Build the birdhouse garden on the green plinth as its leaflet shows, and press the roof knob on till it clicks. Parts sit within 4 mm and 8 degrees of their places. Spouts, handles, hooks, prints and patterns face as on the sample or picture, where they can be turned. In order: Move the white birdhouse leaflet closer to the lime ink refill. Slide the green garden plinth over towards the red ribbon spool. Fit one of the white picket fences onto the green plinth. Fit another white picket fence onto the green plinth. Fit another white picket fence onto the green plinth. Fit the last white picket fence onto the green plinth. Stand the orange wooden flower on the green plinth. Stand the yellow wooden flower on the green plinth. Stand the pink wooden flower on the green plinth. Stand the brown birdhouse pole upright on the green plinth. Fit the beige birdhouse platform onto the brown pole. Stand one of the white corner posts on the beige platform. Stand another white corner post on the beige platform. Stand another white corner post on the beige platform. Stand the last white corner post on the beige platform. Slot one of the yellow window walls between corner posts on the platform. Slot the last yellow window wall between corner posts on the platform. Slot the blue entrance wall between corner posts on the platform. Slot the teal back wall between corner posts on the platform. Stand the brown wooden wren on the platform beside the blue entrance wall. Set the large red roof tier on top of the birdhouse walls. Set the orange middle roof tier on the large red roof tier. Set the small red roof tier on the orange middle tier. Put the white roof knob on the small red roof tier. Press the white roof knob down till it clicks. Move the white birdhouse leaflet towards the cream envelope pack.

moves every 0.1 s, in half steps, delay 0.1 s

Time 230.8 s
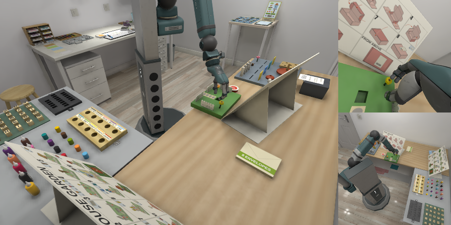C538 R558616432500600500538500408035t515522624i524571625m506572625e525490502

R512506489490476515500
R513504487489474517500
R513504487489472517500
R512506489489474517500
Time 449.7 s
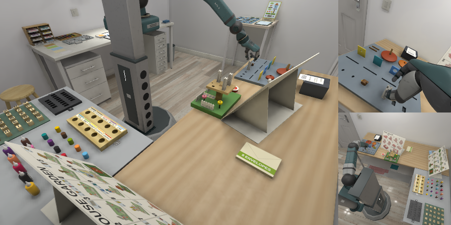C538 R634615537519595523577500437016t515525624i516568625m507543574e532513562

hold
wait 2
R498512500503506497500
R498522500507510494500
R498526500505508495500
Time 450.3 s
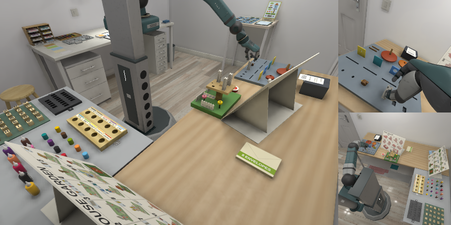C538 R634616537521595524576500435016t515525624i516568625m507543574e532514562

R498522500
R498514500
R500504500
hold
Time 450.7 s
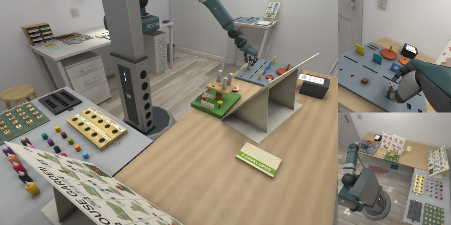C538 R634620537523594525574499433016t515525624i516568625m507543574e533517561

hold
Rt500505500i500497500
hold
Rt500505500
Rt500504500i500497500
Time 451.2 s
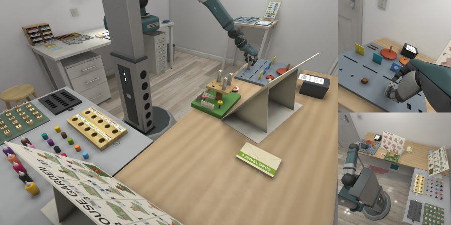C538 R634620537523594525574499433011t515529624i516566625m507543574e533517561

Rt500504500
Rt500504500i500497500
Rt500504500i500497500
Rt500504500i500497500
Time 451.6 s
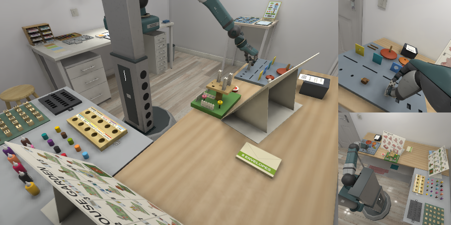C538 R634620537523594525574499433005t516533624i516563625m507543574e533517561

Rt500504500i500497500
Rt500503499i500498499
Rt500506497i501494498m500500498
Rt500508497i501492498m500500497
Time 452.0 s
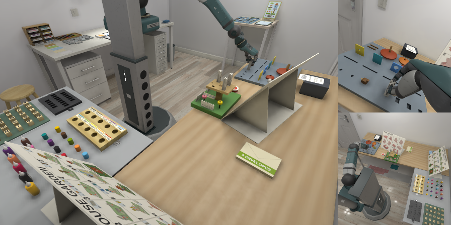C538 R634620537523594525574499433003t516535625i516562625m507543574e533516561

Rm500500497
Ri501492498m500500497
Rt501508498m500500497
Rm500500497
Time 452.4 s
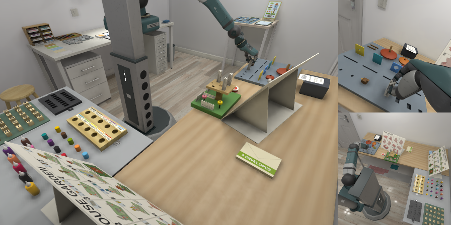C538 R634620537523594525574499433002t515535624i516561625m507544569e533517561

hold
Rm500500497
hold
R500496500
R500482500m500500497
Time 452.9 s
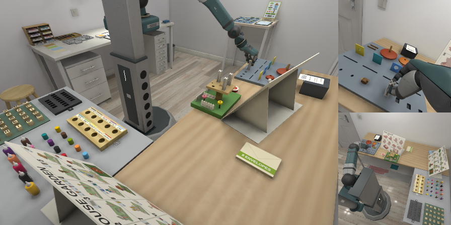C538 R634620537523594525574499433002t515535624i516561625m507544566e533516561

R500466500
R497456497
R494452489500502502500m500501499
R487450470502506502500
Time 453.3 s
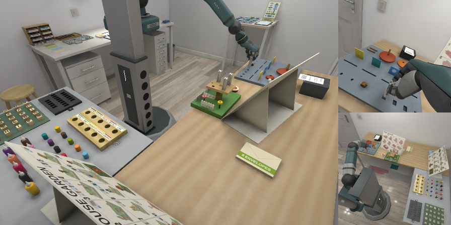C538 R633612536523594525574500433002t515535624i516561625m507544563e531510561

R479448451502510500500
R468448435502512500500
R463448426500514500500
R460448419500514500500
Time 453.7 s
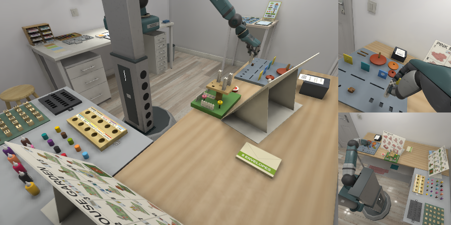C538 R628601523526594524568500427003t515535624i516561625m507545563e526500557

R457448417502516500500
R455448418502516500500
R455446418500516500500
R457448417500514500500
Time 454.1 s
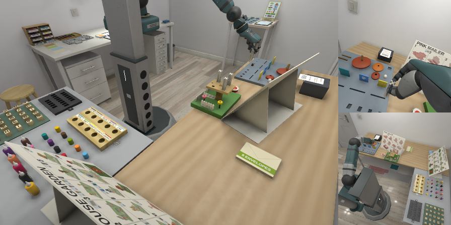C538 R619590506529593521559500419003t515536624i516561625m507545563e519492551

R459450415500516500500
R457454413502516500500
R457456413502516500500
R455458414500516500500
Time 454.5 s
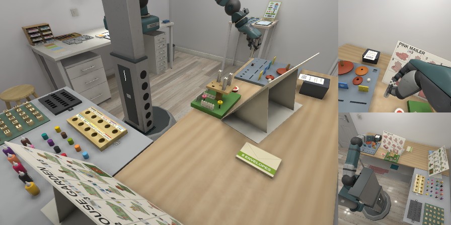C538 R610579488531593519549501413003t515536624i516561625m507545563e513488545

R455462416500516500500
R459468423500514500500
R465474434500512500500
R474482455500508500500
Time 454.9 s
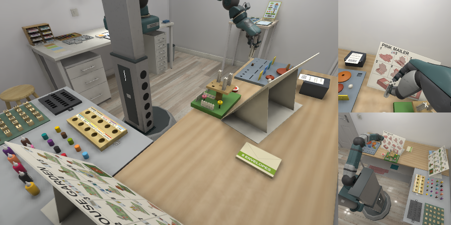C538 R602572472533593516540501408003t515536624i516561625m507545563e508487540

R481488471500506500500
R488492482
R494496491500502500500
hold
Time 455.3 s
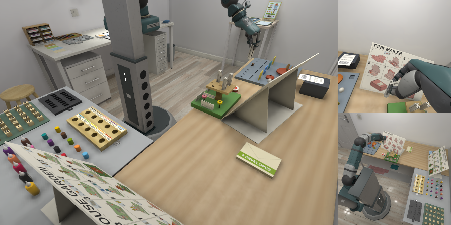C538 R599571468534593515537502407003t515536624i516561625m507545563e507486539

hold
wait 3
B503500498
B511500492
B523500482
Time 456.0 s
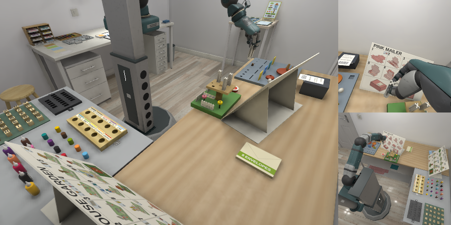C538 R599571468534593515537502407003t515536624i516561625m507545563e508486540

B536499473
R502500501 B546498465
B555498459
R499500498 B561498455
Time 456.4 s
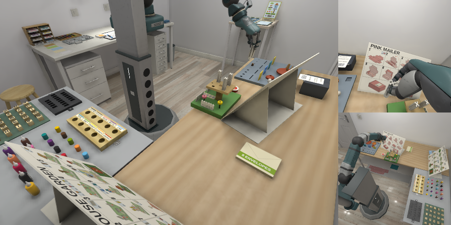C538 R600571467535593512529501404003t515536624i516561625m507545563e516486547

R500500500 B565497452
B567497450
B565497452
B561497455
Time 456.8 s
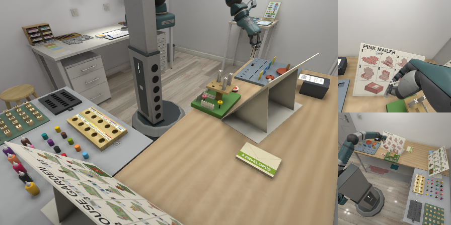C538 R602571466537593507515501401003t515536624i516561625m507545563e530486557

B555498458
B548498466
B538499473
B526499481
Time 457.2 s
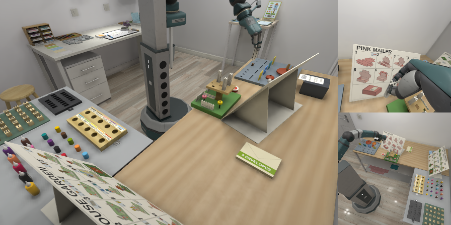C538 R603571464537593502503501400003t515536624i516561625m507545563e542486563

R497500499 B513499491
R498500501 B506499493
R500498500 B509499487
B519499474
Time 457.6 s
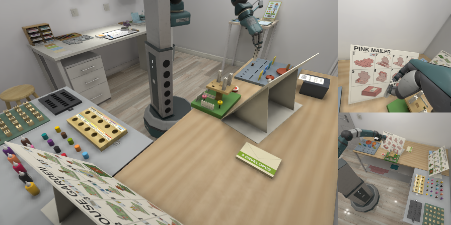C538 R603571464537593501500501400003t515536624i516561625m507545563e544486564

R503500501 B529499462
B538498453
B545497442
R499500498 B551497435
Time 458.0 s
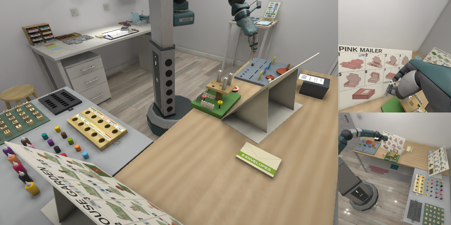C538 R594571457537593497487501401003t515536624i516561625m507545563e549486564

R500500500 B555496430
B558496425
B559495423
B558496425
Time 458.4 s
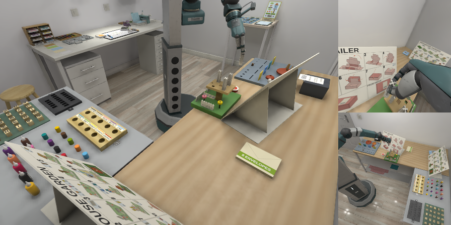C538 R578570450535593489466501406003t515536624i516561625m507545563e558486564

B556496428
B552496432
B547497439
B539497450
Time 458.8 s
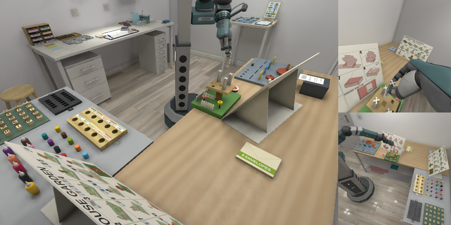C538 R561571446532593481447501415003t515536624i516561625m507545563e565486562

R500500500 B531498460
B522499472
R500500500 B512499487
R502500501
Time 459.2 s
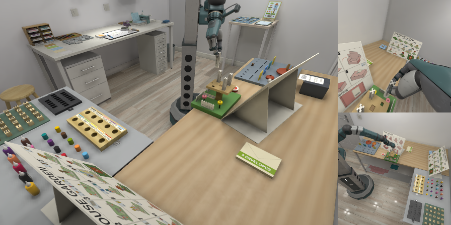C538 R553571445530593478438501421003t515536624i516561625m507545563e569486560

hold
hold
hold
hold
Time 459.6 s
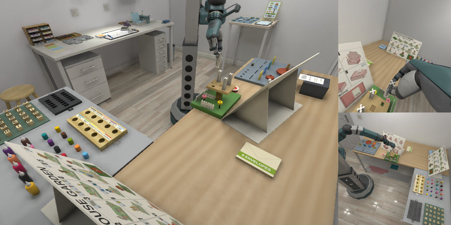C538 R554571445530593478438501421003t515536624i516561625m507545563e569486560

hold
hold
hold
hold
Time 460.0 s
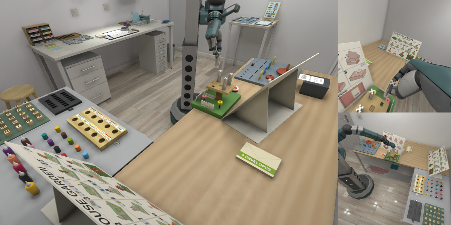C538 R553571445530593478438501422003t515536624i516561625m507545563e569486560

R504516501498500499500
R508536500
R515558500496500499500
R516568501494500500500
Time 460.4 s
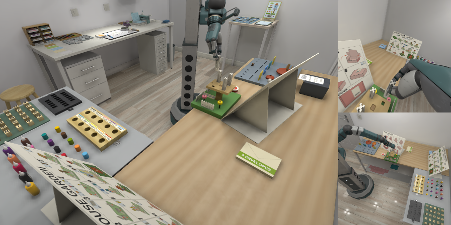C538 R555578445530592477438501422003t515536624i516561625m507545563e569489559

R516570501494498500500
R514564502t502507498i501492497
R508548500498500499500
R504532501
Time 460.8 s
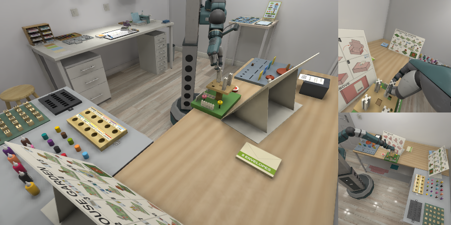C538 R557591445531592474438498421003t516535624i516561625m507545563e570495556

R502518501498500499500
R502508501
hold
hold
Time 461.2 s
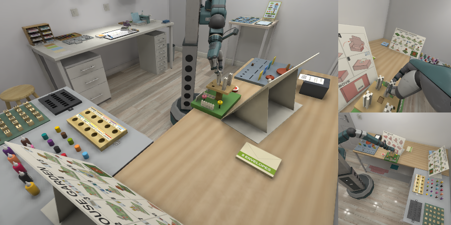C538 R558593445531591473438498421003t517535624i516561625m507545563e570496555

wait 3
R487500500501498503500t499507498
R477500501500496506500
R476500503500496506500
R482500503501498504500
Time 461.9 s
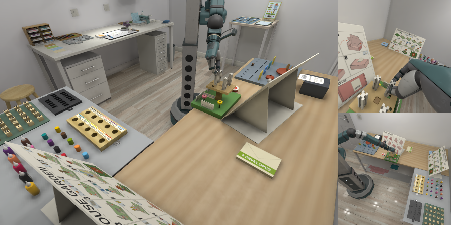C538 R554593445528592474440496420003t516535624i516561625m507545563e568497555

R489498501501498503500
R494500500
R496500501
hold
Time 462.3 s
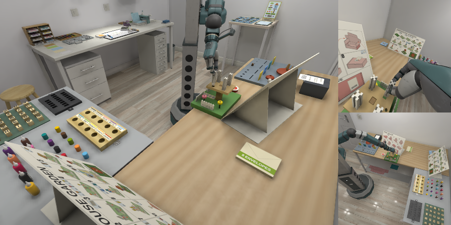C538 R552593445527593475440496420003t516535624i516561625m507545563e568497555

R499500502500500500500
hold
R500500500
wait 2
R498504499501504496500
R498508499503510490500
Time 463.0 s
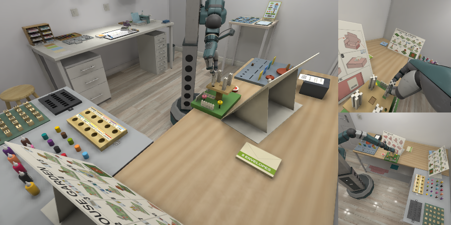C538 R552593446527593475440496420003t516535624i516561625m507545563e567497555

R498510499
R498508499
R500508500
R500508500
